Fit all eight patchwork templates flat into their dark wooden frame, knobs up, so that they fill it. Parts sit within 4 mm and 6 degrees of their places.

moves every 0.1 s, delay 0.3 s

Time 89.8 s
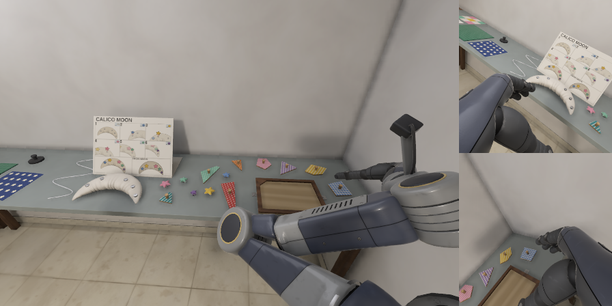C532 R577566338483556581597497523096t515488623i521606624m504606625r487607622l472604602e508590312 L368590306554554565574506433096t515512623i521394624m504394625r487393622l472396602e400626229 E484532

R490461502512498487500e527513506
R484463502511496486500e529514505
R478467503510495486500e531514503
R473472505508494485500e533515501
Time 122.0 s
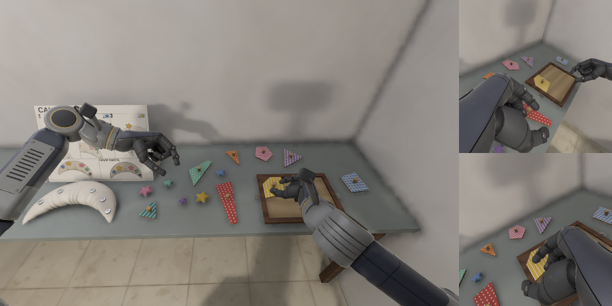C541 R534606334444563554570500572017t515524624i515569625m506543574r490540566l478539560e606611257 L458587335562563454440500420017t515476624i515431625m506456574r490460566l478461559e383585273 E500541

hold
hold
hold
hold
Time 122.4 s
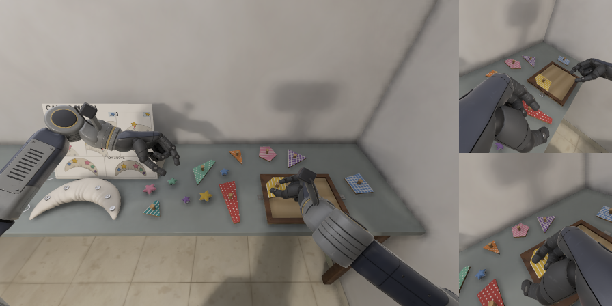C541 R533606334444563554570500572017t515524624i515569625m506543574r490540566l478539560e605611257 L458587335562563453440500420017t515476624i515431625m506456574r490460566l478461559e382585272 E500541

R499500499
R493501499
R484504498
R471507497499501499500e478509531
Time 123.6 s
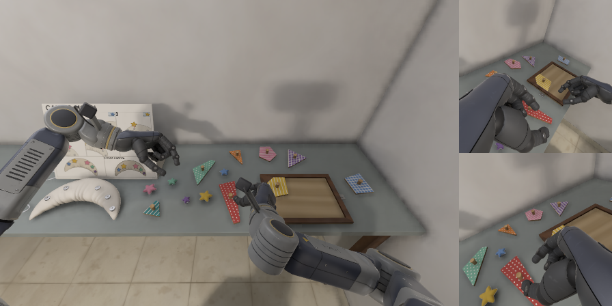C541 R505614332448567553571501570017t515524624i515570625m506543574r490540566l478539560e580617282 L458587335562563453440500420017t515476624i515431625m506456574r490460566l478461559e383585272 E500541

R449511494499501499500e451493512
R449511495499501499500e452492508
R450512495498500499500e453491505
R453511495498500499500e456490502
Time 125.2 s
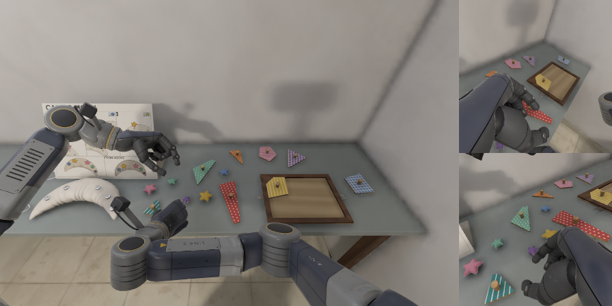C541 R449628328454572552575500567017t515524624i515570625m506543574r490540566l478539560e526609292 L459587335562563453440500420017t515476624i515431625m506456574r490460566l478461559e383585272 E500541

R475514516
R481514512e483490496
R489513508e488493497
R494512504
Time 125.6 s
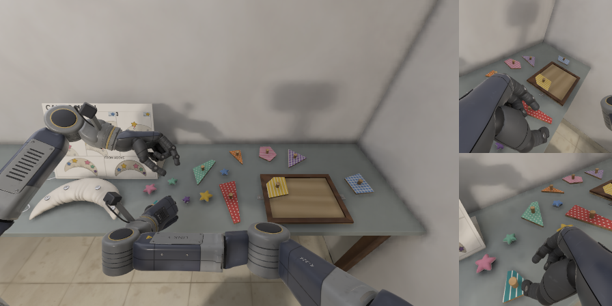C541 R439633335454572552575500566017t515524624i515570625m506543574r490540566l478539560e518606291 L459587335562563453440500420017t515476624i515431625m506456574r490460566l478461559e383585272 E500541

R496511502
R498508501501500500500
R499505500
hold
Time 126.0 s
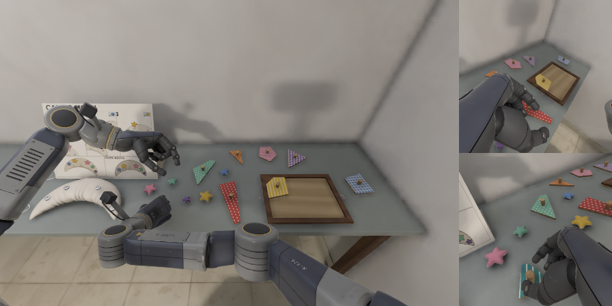C541 R432639340454572552575500566017t515524624i515570625m506543574r490540566l478539560e513603289 L459587335562563453440500420017t515476624i515431625m506456574r490460566l478461559e383585272 E500541

hold
hold
R502500500t499505500i500495500
R501501500
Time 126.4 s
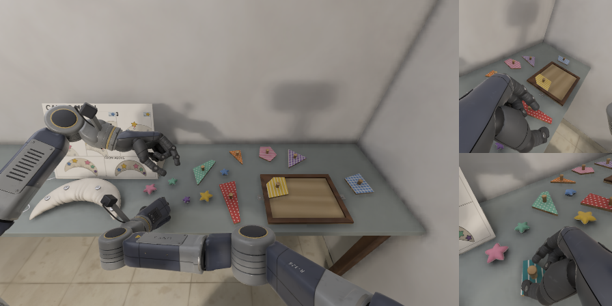C541 R431642340454572552575500566017t515524624i515570625m506543574r490540566l478539560e511603288 L459587335562563453440500420017t515476624i515431625m506456574r490460566l478461559e383585272 E500541

R501501499t500505500i500494500
Rt500505500i500494500
Rt500504500i500494500
Rt500505500i501494500
Rt500505500
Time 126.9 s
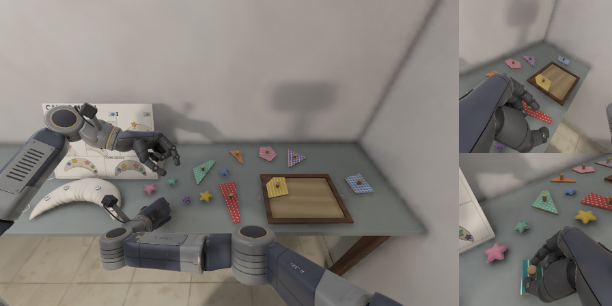C541 R432643340454572552575500566009t515530624i515564626m506543574r490540566l478539560e511603288 L459587335562563453440500420017t515476624i515431625m506456574r490460566l478461559e383585272 E500541

Rt500502499i500497499m500500499r500500499l501500499
R501495499r500500498l501500498
R501490500m500500498
R502484500
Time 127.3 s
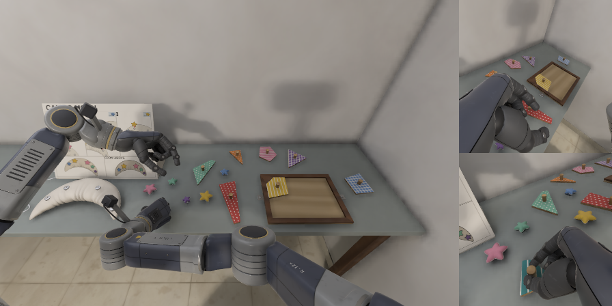C541 R432643340454572552575500566004t515533625i516560626m506543574r490540566l478539560e511603288 L459587335562563453440500420017t515476624i515431625m506456574r490460566l478461559e383585272 E500541

R505478499500499500500
R514474497500498500500
R525474496500498500500e526503515
R536474495500496500500
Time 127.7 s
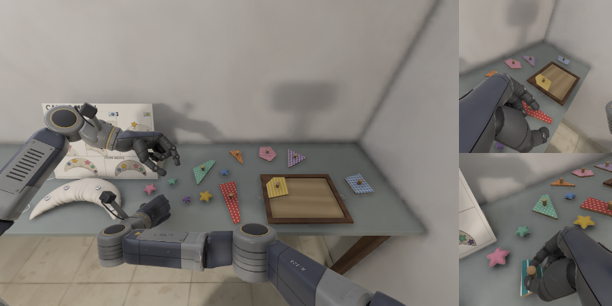C541 R432638340454572552575500567005t515532624i516559626m506544572r490540564l479539558e512603289 L459587335562563453440500420017t515476624i515431625m506456574r490460566l478461559e383585272 E500541

R544474494500495500500
R547474493500495500500
R547474492500495500500e543508507
R548476493500495500500e544506505
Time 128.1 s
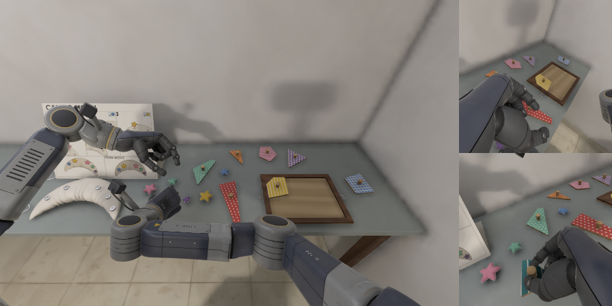C541 R444626339451572549571500570005t515532624i516559626m506544572r490540564l479539558e523604295 L459587335562563453440500420017t515476624i515431625m506456574r490460566l478461559e383585272 E500541

R549479494500495500500e545507500
R551485496500495500500e547510494
R552491498500495500500e551511488
R554496499500494500500e554512480
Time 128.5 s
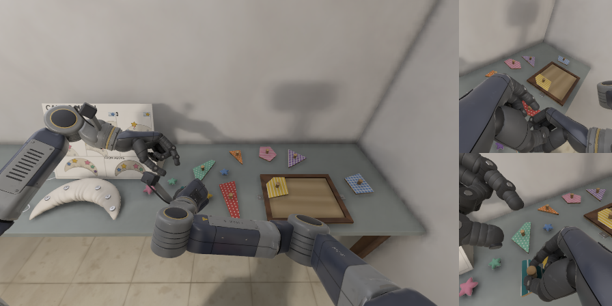C541 R465615336447572545565500576005t515532624i516559626m506544572r490540564l479539558e542609298 L459587335562563453440500420017t515476624i515431625m506456574r490460566l478461559e383585272 E500541

R555498500500494500500e556513472
R555500500500494500500e554511464
R554500500500494500500e552508458
R554499500500495500500e548505452
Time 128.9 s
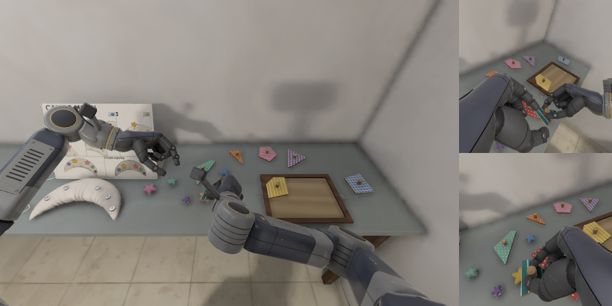C541 R488612335443572540558500581005t515532624i516559626m506544572r490540564l479539558e565614292 L458587335562563453440500420017t515476624i515431625m506456574r490460566l478461559e383585272 E500541

R554500502500495500500e543501449
R551504509500495500500e537496452
R548508516500495500500e531492459
R544512524500496500500e525488470
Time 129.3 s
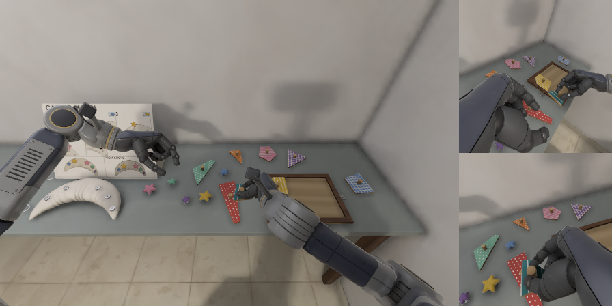C541 R511612336440572535551500586005t515532624i516559626m506544572r490540564l479539558e588618274 L458587335562563453440500420017t515476624i515431625m506456574r490460566l478461559e382585272 E500541

R541516530500496500500
R540517533500496500500
R540517533500496500500
R539517533500496500500
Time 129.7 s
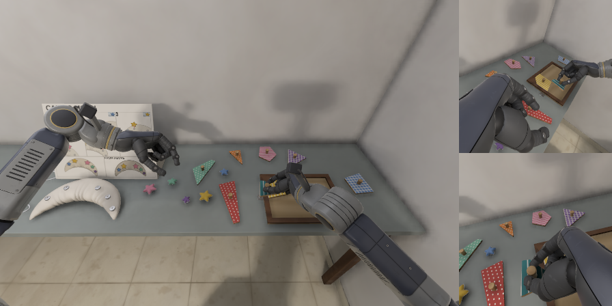C541 R530617344437572530544500590005t515532624i516559626m506544572r490540564l479539558e602615256 L458587335562563453440500420017t515476624i515431625m506456574r490460566l478461559e382585272 E500541

R538517533500497500500e513481509
R535517531500497499500e511482511
R531517526501497499500e506487512
R521518518501498500500t501503499m500500499r500501499l500500499
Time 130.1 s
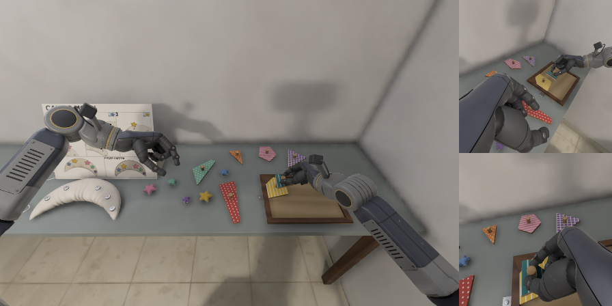C541 R548625359435572526538501593005t515532624i516559626m506544572r490540564l479539558e608608254 L458587335562563453440500420017t515476624i515431625m506456574r490460566l478461559e382585272 E500541

R512519510
R504515503
R500510500
hold
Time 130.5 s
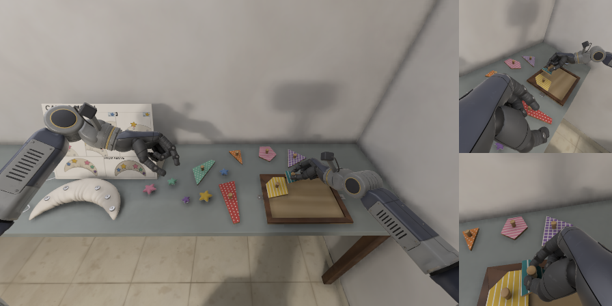C541 R559632369434572524534500594005t515532624i516559626m506544572r490541564l479539558e611602258 L458587335562563453440500420017t515476624i515431625m506456574r490460566l478461559e382585272 E500541

hold
hold
hold
hold
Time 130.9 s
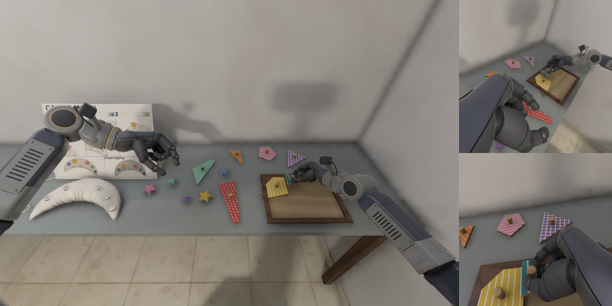C541 R560636370435572524535500594005t515532624i516560626m506544571r490541563l479539557e610604258 L458587335562563453440500420017t515476624i515431625m506456574r490460566l478461559e382585272 E500541

hold
R499499499
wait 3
R503503496500501499500
R506506493501502499500
R504506494
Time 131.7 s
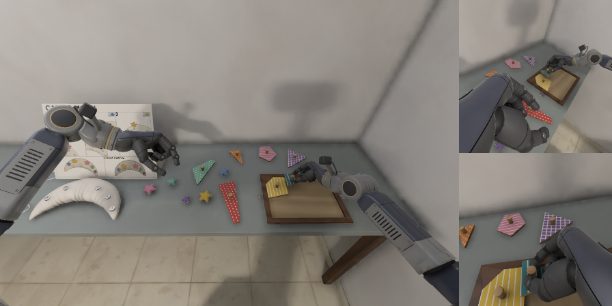C541 R559636370435572524535500594005t515532624i516560626m506544571r490541563l479539557e610604258 L458587335562563453440500420017t515476624i515431625m506456574r490460566l478461559e382585272 E500541

R502505497500501500500
R500505499
R500505500
R500504500e501498502
